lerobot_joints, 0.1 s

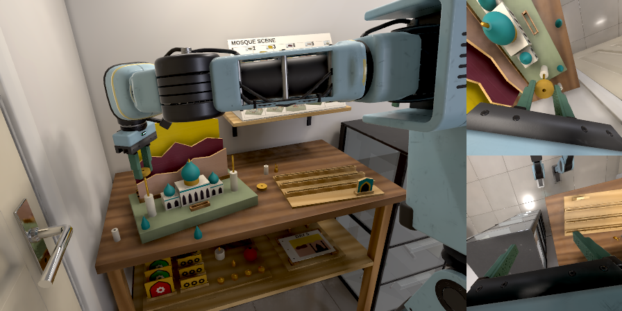R joints 100 38 -82 125 -86 97 -93, 341 -132 279, 0 0 -100, 0 100 0, 110. L joints 91 82 -90 66 -87 81 -141, 373 693 180, 0 0 -100, -82 57 0, 34. Torso joints 505. Base. Camera -337 633 513, 88 -23 -41, -28 -96 -5
{"right_j1.pos": 100.3, "right_j2.pos": 38.2, "right_j3.pos": -81.8, "right_j4.pos": 125.2, "right_j5.pos": -85.7, "right_j6.pos": 96.7, "right_j7.pos": -92.8, "right_grip.pos": 100, "left_j1.pos": 91.0, "left_j2.pos": 82.3, "left_j3.pos": -89.5, "left_j4.pos": 65.8, "left_j5.pos": -87.4, "left_j6.pos": 80.9, "left_j7.pos": -141.1, "left_grip.pos": 31, "t1.pos": 504.7, "forward.pos": 0.0, "left.pos": 0.0, "turn_left.pos": 0.0}

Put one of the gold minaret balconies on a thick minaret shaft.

{"right_j1.pos": 100.3, "right_j2.pos": 38.2, "right_j3.pos": -81.8, "right_j4.pos": 125.1, "right_j5.pos": -85.7, "right_j6.pos": 96.7, "right_j7.pos": -92.8, "right_grip.pos": 100, "left_j1.pos": 90.5, "left_j2.pos": 82.1, "left_j3.pos": -89.7, "left_j4.pos": 65.6, "left_j5.pos": -87.2, "left_j6.pos": 80.3, "left_j7.pos": -141.2, "left_grip.pos": 0, "t1.pos": 504.6, "forward.pos": 0.0, "left.pos": 0.1, "turn_left.pos": 0.0}
